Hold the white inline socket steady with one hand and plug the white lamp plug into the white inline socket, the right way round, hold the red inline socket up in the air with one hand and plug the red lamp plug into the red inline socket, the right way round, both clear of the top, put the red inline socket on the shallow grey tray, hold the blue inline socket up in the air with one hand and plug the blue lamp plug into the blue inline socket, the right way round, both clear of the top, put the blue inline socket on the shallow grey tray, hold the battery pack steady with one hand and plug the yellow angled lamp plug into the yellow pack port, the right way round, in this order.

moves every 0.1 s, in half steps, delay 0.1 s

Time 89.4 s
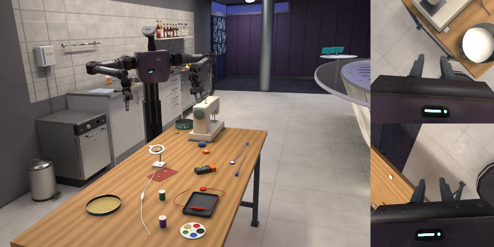C517 R386641812504589455470544585030e313563863 L530641859523589461406510467034e559556940

B490532484
B492527486
B493522489
B495517491
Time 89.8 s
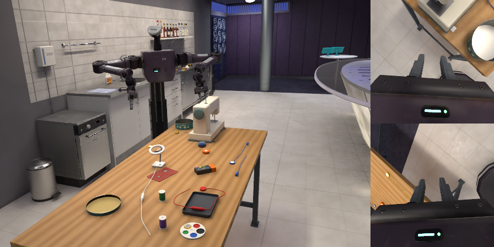C517 R391641821502589455473544586030e320563876 L537641862521589460405510471034e570556942

B496512494
B498507496
hold
B500502499
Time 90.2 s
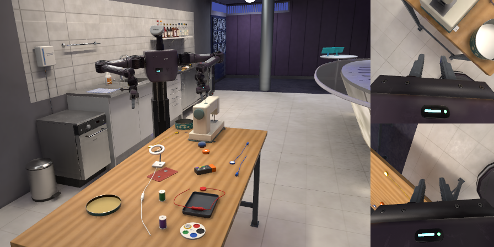C517 R393641824502589455474544586030e322563879 L539641862521589460404510472034e573556942

B500504498
B500507496
L504500504 B500511494
B500515493
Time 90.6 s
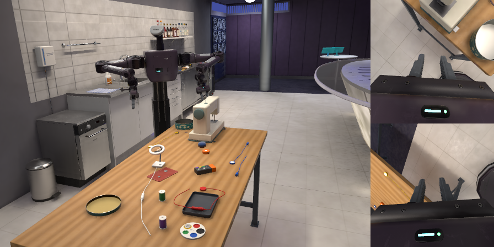C517 R393642825501589455476544587030e325563882 L540641862521589460404510473034e576557941

B500517492
B500519490
B501522488
B501525487
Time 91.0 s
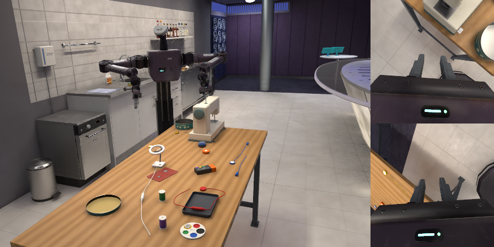C517 R398641828500589455478544587030e331563887 L547641861519589459403510476034e585557939

B501528486
B500531485
B500534483
B501536481
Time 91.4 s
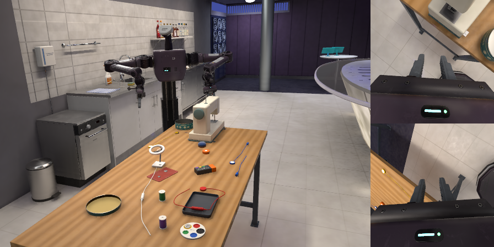C517 R406642834498589455482544588030e342563896 L556641859517589458402510481034e597557935

B502538480
B501541479
B501543478
B501545477
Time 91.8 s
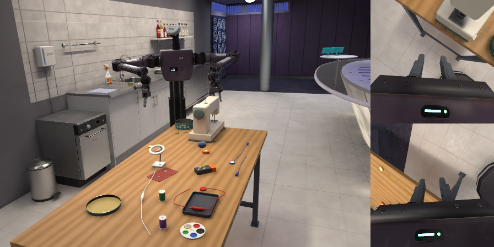C517 R417642840495589455488544589030e357563906 L568641855515589457401510487034e614557929

B502548476
B502550475
B502552473
B502554472
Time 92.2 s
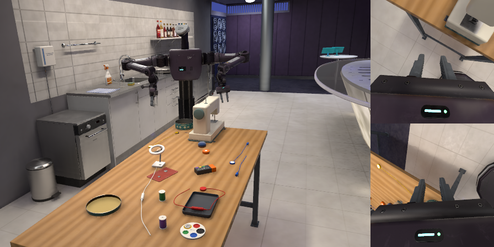C517 R430641847491589456495544590030e376563917 L582641850511589456401510495034e634557919

B502556472
B502557471
B502559470
B502560469
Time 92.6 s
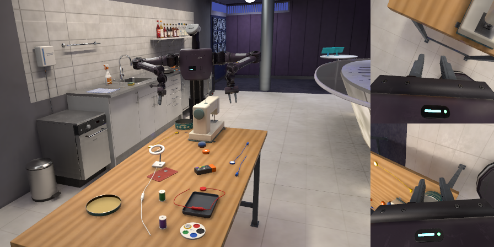C517 R447641853487589457504544590030e399563928 L598641842507589455401510504034e656557907

B502561468
B502563468
B503565467
B503566466
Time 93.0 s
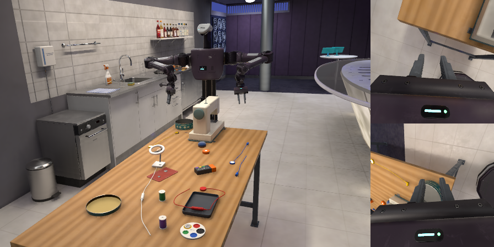C517 R465641858483589458513544589030e425563938 L615641833503589455402510514034e679557891

B503566466
B502566466
B503567466
B503568465
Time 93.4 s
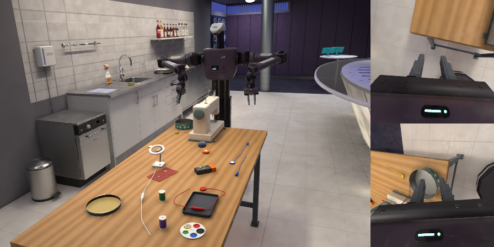C517 R485641862479589460522544587030e454563945 L631641820498589455404510525034e701557871

B503569465
B503569465
B503569465
B503570464
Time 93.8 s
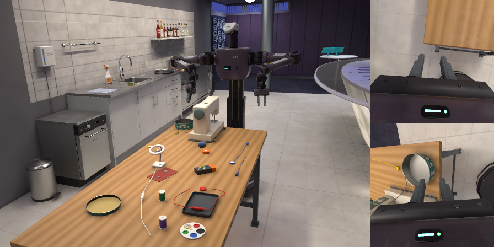C517 R507641863474589463532544584030e484563950 L647641806493589455407510535034e722557848

B503569464
B503568465
B502569465
B502568465
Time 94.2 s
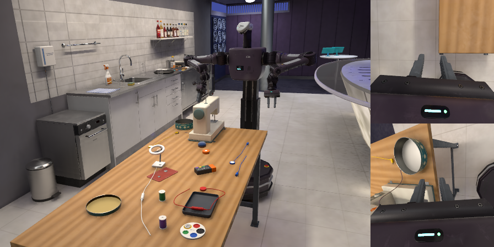C517 R528641862471589466541544580030e515563951 L661641789488589457412510546034e740557824

B503567465
B503567466
B503566466
B503565467
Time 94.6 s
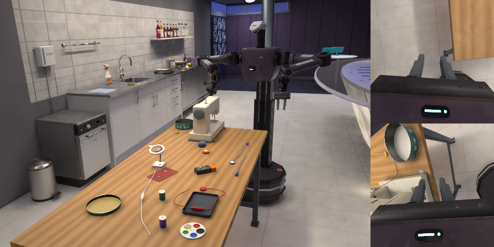C517 R548641859467589470549544575030e545563948 L672641772483589458417510555034e755557798

B502564467
B502563468
B502561469
B502560469
